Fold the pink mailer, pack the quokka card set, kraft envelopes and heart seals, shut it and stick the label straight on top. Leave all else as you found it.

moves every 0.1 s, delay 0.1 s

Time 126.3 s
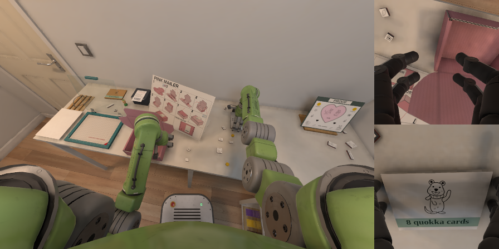C556 R586679383500600500521500598126t519417642i518583641m482585640r482414640e566603310 L467644322500597526400500501053t518535647i518466647m482465647r482535647e449619239 E500556

Rt500501500i500498501m500498501r500503501
Rt500504501i500491503m500493502r500508502
Rt500510503i500482506m500484505r500516505
Rt500513504i500478506m500480506r500520506
Ri500479506
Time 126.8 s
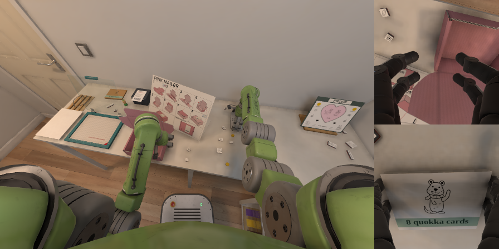C556 R586679384500600500521500598126t519422644i518578644m482578644r482421643e566603310 L467644322500597526400500501053t518535647i518466647m482465647r482535647e449619239 E500556

Rt500512504
Ri500481506
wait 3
R500498499
R500494499
R500487499
R499474499
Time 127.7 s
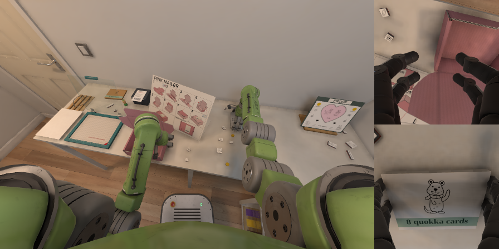C556 R586678383500600500521500598126t519422644i518577644m482577644r482422643e566603310 L467644322500597526400500501053t518535647i518466647m482465647r482535647e449619239 E500556

R499464499e499492499
R499459499e499490500
R498462496501499499500e498493497 Le500500501
R491472488505494496500e490513479
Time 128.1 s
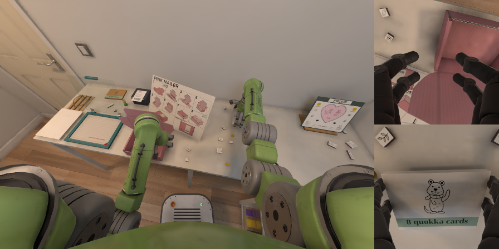C556 R586666383500600500521500598126t519422644i518577644m482577644r482422643e566600308 L467644322500597526400500501053t518535647i518466647m482465647r482535647e449619239 E500556

R484484478510488493500
R480489472513484492500
R477487467513480491500
R471485459514474489500
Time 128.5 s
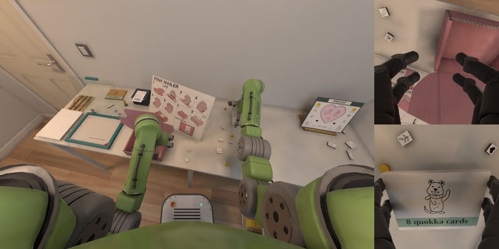C556 R581658377507599514506486599126t519422644i518577644m482577644r482422643e560611294 L467645322500597526400500501053t518535647i518466647m482465647r482535647e449620239 E500556

R466484454511468489500t500512504i500482506m500484505r500519506
R464484453506465489500
R464486455500463489500
R463488456495462489500
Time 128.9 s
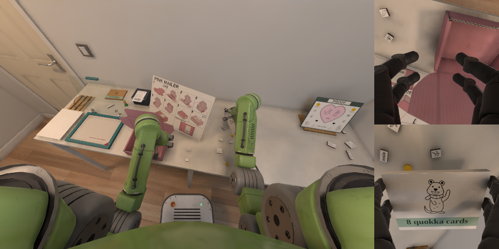C556 R569651360512593534463473589126t519422644i518578644m482577644r482422644e552623269 L467645322500597526400500501053t518535647i518466647m482465647r482535647e449620240 E500556

R462490457492461490500
R461490456491461490500
R461492456492462491500
R460493457493464492500
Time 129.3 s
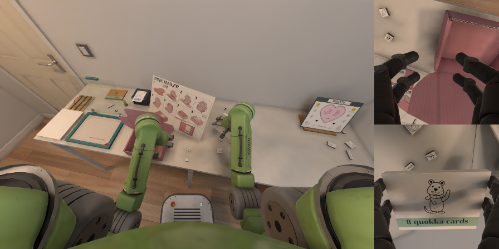C556 R553647342508595532419488557126t519423644i518578644m482577644r482422644e549623254 L467645322500597526400500501053t518535647i518466647m482465647r482535647e449620240 E500556

R458495457494465494500e502500475
R457497458495466496500e504501476
R467499468496474498500e505499482
R483500483498487500500e503497491
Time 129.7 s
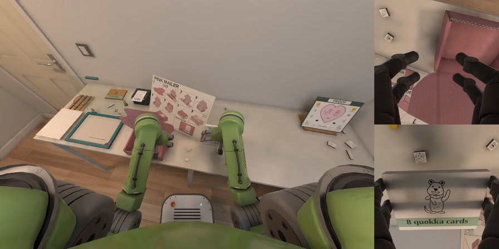C555 R537644325503596528401500512126t519423644i518578644m482578644r482422644e549622243 L467644322500597526400500501053t518535647i518466647m482465647r482535647e449620241 E500556

R495501495499496501500e501499498
Re500499501
hold
B499502499
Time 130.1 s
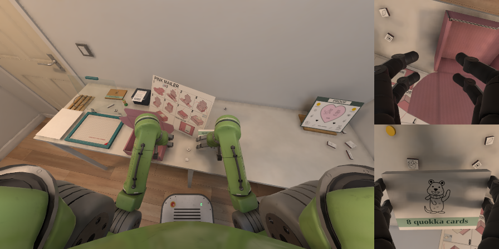C556 R532644321500596526400500500126t519423644i518578644m482578644r482422644e550622240 L467644322500597526400500501053t518535647i518466647m482465647r482535647e449620240 E500556

B496508498
B491517495
B485527493
B481536490
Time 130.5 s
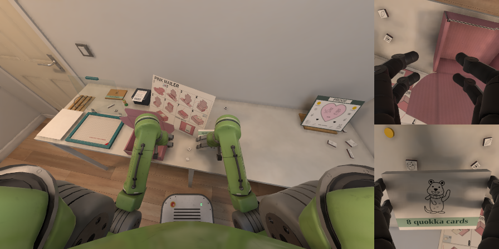C556 R531644320499597526400499500126t519423644i518578644m482578644r482422644e548622239 L467644322500597526400499501053t518535647i518466647m482465647r482535647e447620239 E500556

B477544488
B474551486
B471556485
B469559484
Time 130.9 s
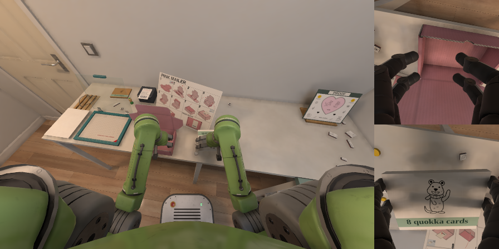C556 R531644321500597526400500500126t519423644i518578644m482578644r482422644e550622240 L467644322500597526400500501053t518535647i518466647m482465647r482535647e448620240 E500556

B468562483
B467563482
B467563482
B468561483
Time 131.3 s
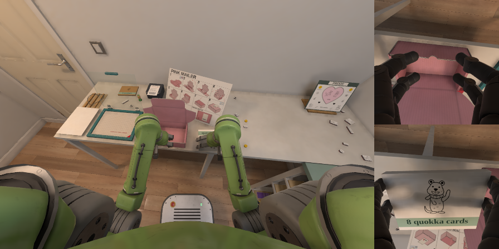C556 R532644321500597526400500500126t519423644i518578644m482578644r482422644e550622240 L467644322500597526400500501053t518535647i518466647m482465647r482535647e449620240 E500556

B470558485
B472553486
B476547487
B480540489
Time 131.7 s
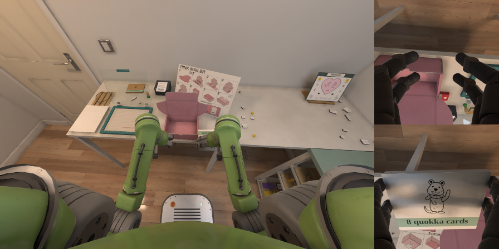C555 R532644321500597526400500500126t519423644i518578644m482578644r482422644e551622241 L468644323500596526400500501053t518535647i518466647m482465647r482535647e450620241 E500556

B484531491
B488522494
B493513496
hold
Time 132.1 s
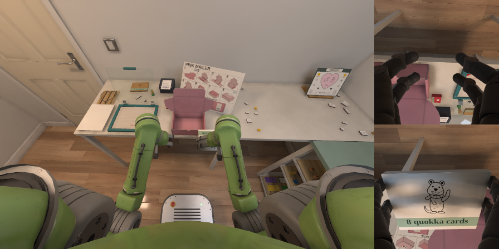C555 R533644321500597526400500500126t519423644i518578644m482578644r482422644e552622241 L468644323501596526400500501053t518535647i518466647m482465647r482535647e451620241 E500556

hold
hold
hold
hold
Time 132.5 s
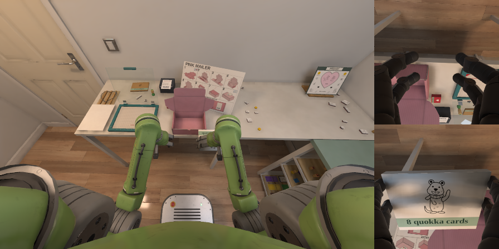C556 R532644321500597526400500500126t519423644i518578644m482578644r482422644e550622240 L467644322500597526400500501053t518535647i518466647m482465647r482535647e449620240 E500556

hold
hold
hold
hold
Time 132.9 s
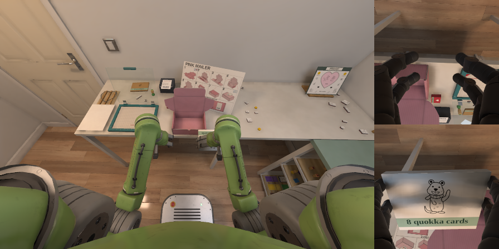C555 R532644321500597526400500500126t519423644i518578644m482578644r482422644e551622240 L467644322500596526400500501053t518535647i518466647m482465647r482535647e449620241 E500556

R489500518498500500500 L498497502497482497500
R477500536497500500500 L494494503495464494500
R470501545496500500500 L492493505494455491500e504488514
R469503545496500500500t500513504m500485505 L491495505495455491500e504497516
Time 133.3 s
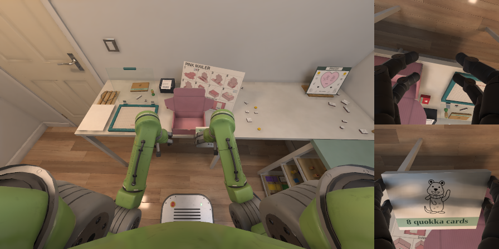C555 R527644328500597523400500500126t519423644i518578644m482578644r482422644e547620249 L466643323498597523403504476053t518535647i518466647m482465647r482535647e449616243 E500556

R469504545496500501500 L492497505497454491500e503499513
R470505544497501501500 L492498504498454490500e501498507
R471508542497500501500 L492500502500455489500e500499501
R472510542497500501500 L492503502501454490500e499499496
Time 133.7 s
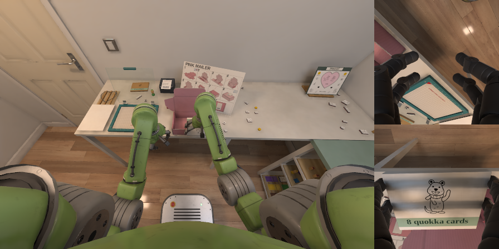C556 R515647346500599516400500500126t519423644i518578644m482578644r482423644e540616269 L463642324499599516438512422053t518535647i518466647m482465647r482535647e451615247 E500556

R473513540497500501500 L492505502503454490500
R475516537497500501500 L493505503504458491500
R483525526496500500500 L496504501503473494500
R492533514495500500500 L499501499501490498500
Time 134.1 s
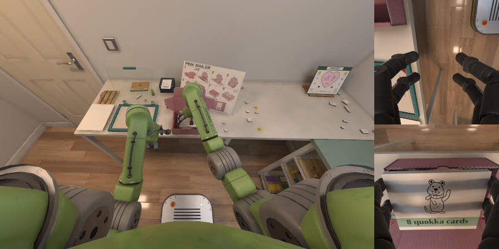C556 R504652362500600510400500500126t519423644i518578644m482578644r482423644e532611287 L460643326502598520500520402053t518535647i518466647m482465647r482535647e450614244 E500556

R498538506495500501500
R501537503495500501500
R501532501497500501500
R501526500
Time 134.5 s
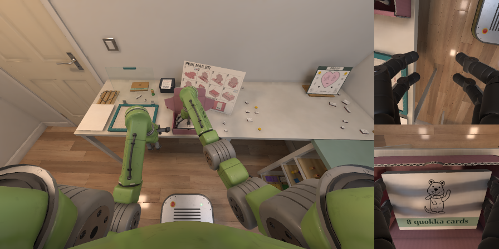C556 R502667367500600501400500500126t519423644i518578644m482578644r482423644e530612294 L459644326502598521509520403053t518535647i518466647m482465647r482535647e450614243 E500556

R500522499
R500519499
R500511499500500500500
hold
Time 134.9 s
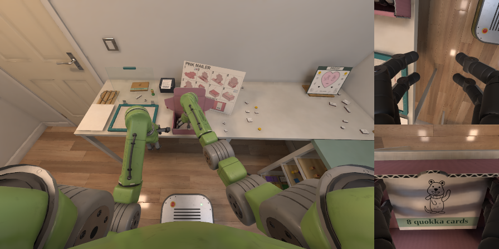C556 R502677367500600500400500500126t519423644i518578644m482578644r482423644e530615294 L459644326502598521509520402053t518535647i518466647m482465647r482535647e450614243 E500556

R501500499
hold
Rt500509503i500486505m500488504r500514505
Rt500503501i500495502m500496502r500505502
Rt500499500i500501500m500501500r500499500
Rt500499499i500501499m500501499r500499499
Rt500498499i500501499m500501499r500498499
Rt500498499i500501499m500501499r500498499
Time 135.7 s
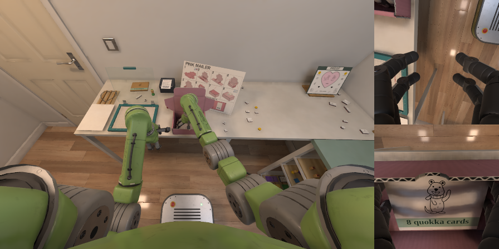C556 R502678367500600500400500501126t519421643i518581643m482581642r482420643e530615295 L459644326502598521509520402053t518535647i518466647m482465647r482535647e450614243 E500556

Rt500497498i500503498m500503498r500497498
hold
Rt500496498
hold
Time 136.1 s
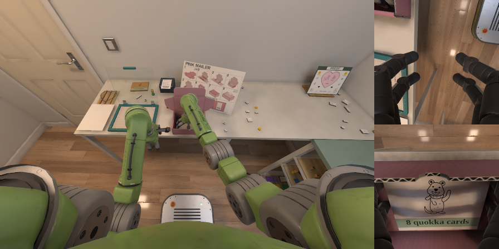C556 R502678367500600500400500501126t519417641i518584641m482583640r482417641e530615295 L459644326502598521509520402053t518535647i518466647m482465647r482535647e450614243 E500556

Rr500499500
Ri500501500m500501500r500499500
R500498499r500499500
R500489499r500499500
R500478499
R500469498503500500500
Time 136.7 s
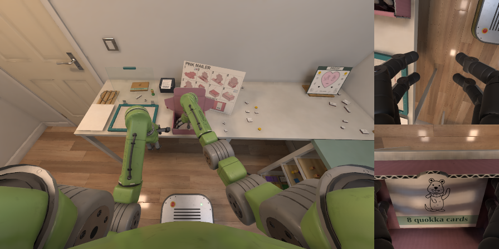C556 R502675367500600500400500501126t519415640i518585640m482585640r482415640e530615295 L459644326502598521509520402053t518535647i518466647m482465647r482535647e450614243 E500556

R501465496505500500500
R501462495506500500500
R502460492507500500500
R511467480507500500500e508506476
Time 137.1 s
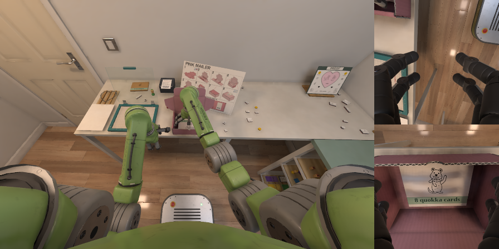C556 R502660366500600508400500501126t519415640i518585640m482585640r482415640e530613291 L459644326502598521509520402053t518535647i518466647m482465647r482535647e450614243 E500556

R523477466505500500500e515513465
R529483458504500500500
R530484456503500500500 L501499499
R530486456503500499500
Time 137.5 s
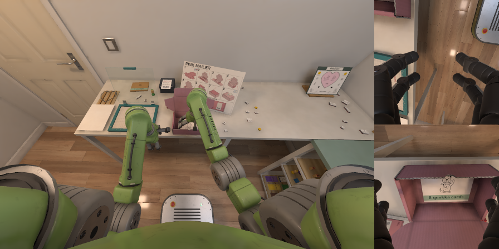C556 R511651353499599516400499500126t519415640i518585640m482585640r482415640e536617278 L459644326502598521509520402053t518535647i518466647m482465647r482535647e450614243 E500556

R531488456503500499500
R531490456503500499500
R530492455503500500500
R530494455503500500500
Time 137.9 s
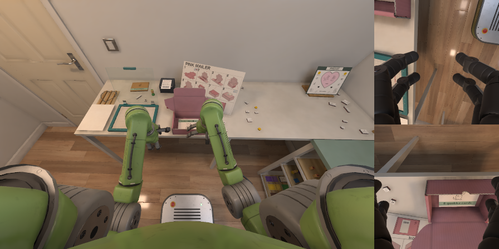C556 R523646335499597522400499500126t519415640i518585640m482585640r482415640e544619259 L459644326502598521509520402053t518535647i518466647m482465647r482535647e450614244 E500556

R529496457503500499500
R519498472
hold
R501502498
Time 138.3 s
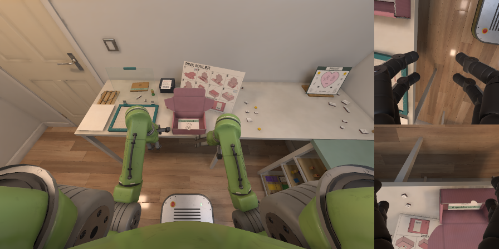C555 R532644322500596527400500500126t519415640i518585640m482585640r482415640e550621241 L459644327502598521509521402053t518535647i518466647m482465647r482535647e450614244 E500556

hold
R500501500e500504502
hold
hold
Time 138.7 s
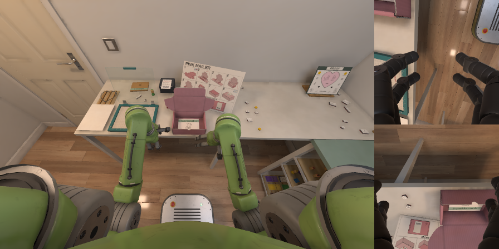C556 R532644322500597526400500500126t519415640i518585640m482585640r482415640e550620240 L459644326502598521508520402053t518535647i518466647m482465647r482535647e450614244 E500556

hold
B499502499
B499505498
B498509497
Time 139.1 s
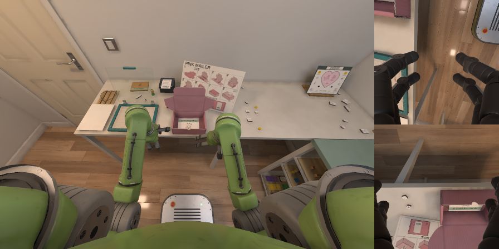C556 R532644322500597526400500500126t519415640i518585640m482585640r482415640e550621241 L459643326502598521508520402053t518535647i518466647m482465647r482535647e450614244 E500556

B497513495
B495517493
B494521492
B493524491
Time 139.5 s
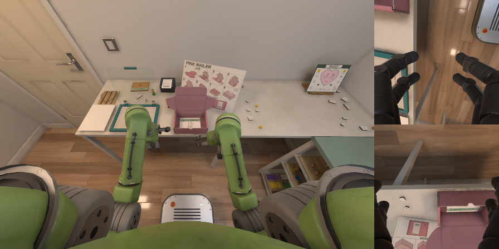C556 R532644322500597526400500500126t519415640i518585640m482585640r482415640e550621241 L459643326502598521508520402053t518535647i518466647m482465647r482535647e451614244 E500556

B493528490
B492531488
B491535486
B490538485
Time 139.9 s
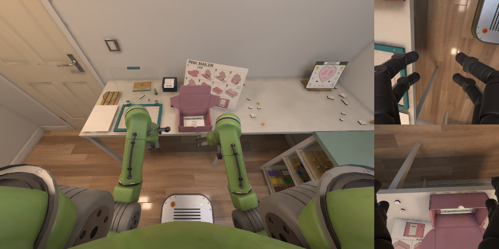C556 R532644322500597526400500500126t519415640i518585640m482585640r482415640e551621242 L459643327502598521508520402053t518535647i518466647m482465647r482535647e451614244 E500556

B489542484
B488545483
B488548482
B487550481
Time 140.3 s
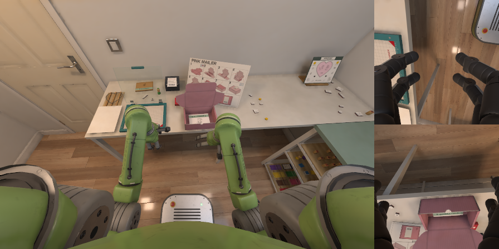C556 R532644322500597526400500500126t519415640i518585640m482585640r482415640e552621242 L459643327502598521508520402053t518535647i518466647m482465647r482535647e452614244 E500556

B487553479
B486556478
B485559477
B484560477
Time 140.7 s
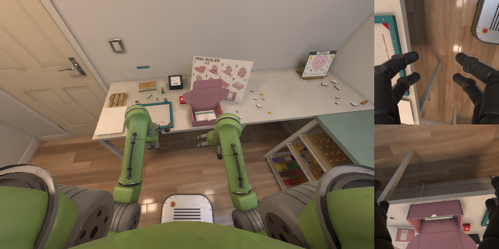C556 R532644322500597526400500500126t519415640i518585640m482585640r482415640e552621242 L459643327502598521508520402053t518535647i518466647m482465647r482535647e452614244 E500556

B484563476
B484565475
B483567474
B483568474
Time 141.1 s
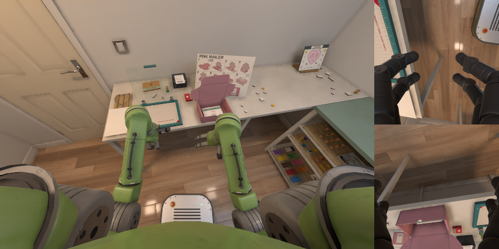C555 R532643322500597526400500500126t519415640i518585640m482585640r482415640e553621243 L459643327502598521508521402053t518535647i518466647m482465647r482535647e453614245 E500556

B483570473
B483570473
B482571473
B482573472
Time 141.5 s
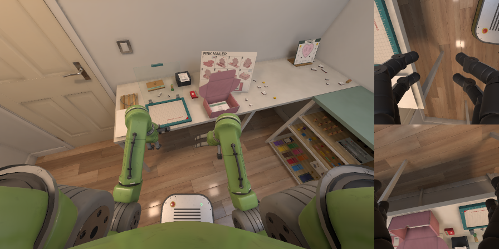C555 R532643322500597526400500500126t519415640i518585640m482585640r482415640e554621243 L459643327502598521508520402053t518535647i518466647m482465647r482535647e454614245 E500556

B482573472
B482574472
B481574472
B482575471
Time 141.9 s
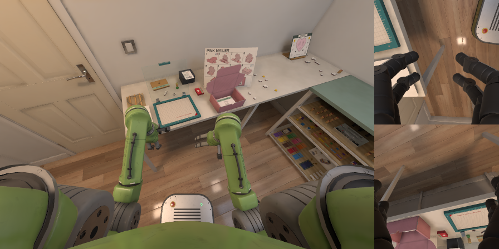C555 R532643322500597526400500500126t519415640i518585640m482585640r482415640e554621243 L459643327502598521508521402053t518535647i518466647m482465647r482535647e454614245 E500556

B482573471
B482573472
B482572472
B482572472
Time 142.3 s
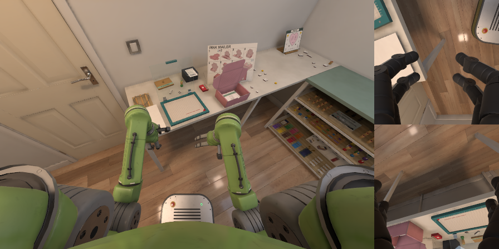C555 R532643322500597526400500500126t519415640i518585640m482585640r482415640e554621243 L459643327502598521509520402053t518535647i518466647m482465647r482535647e454614245 E500556

B482571473
B482570474
B483568474
B484566474
